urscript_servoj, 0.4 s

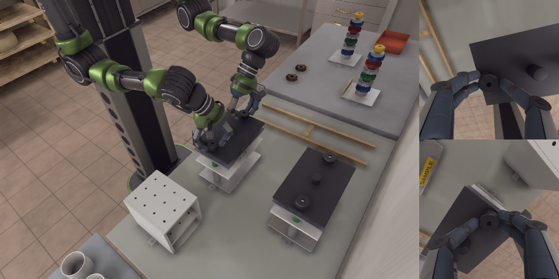R joints -9 -2 102 24 -68 141, 497 -117 209, -1 0 -100, -71 -71 1, 32, tips 0 -26 145, 12 23 146, -12 23 146. L joints -13 9 89 40 -97 92, 495 53 207, 2 0 -100, -29 -96 -1, 33, tips 0 26 144, 12 -24 146, -12 -24 146. Torso joints 825. Base. Camera 870 -501 800, -48 48 -73, 77 63 -9
servoj([-0.1488, -0.0282, 1.7747, 0.4223, -1.1953, 2.4615]) # right
rq_move(190) # right
set_thumb([0.000, -0.026, 0.145]) # right
set_index([0.012, 0.023, 0.146]) # right
set_middle([-0.012, 0.023, 0.146]) # right
servoj([-0.2313, 0.1566, 1.5533, 0.6948, -1.7006, 1.6032]) # left
rq_move(188) # left
set_thumb([0.000, 0.026, 0.144]) # left
set_index([0.012, -0.024, 0.146]) # left
set_middle([-0.012, -0.024, 0.146]) # left
set_torso([0.825])
set_base([0.000, 0.000, 0.0000])

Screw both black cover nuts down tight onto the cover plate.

servoj([-0.0883, 0.1458, 1.5713, 0.7020, -1.8085, 1.5168]) # right
rq_move(188) # right
set_thumb([0.000, -0.027, 0.145]) # right
servoj([-0.3151, 0.0007, 1.7380, 0.3334, -1.1197, 2.6061]) # left
set_thumb([0.000, 0.025, 0.144]) # left
set_index([0.012, -0.023, 0.146]) # left
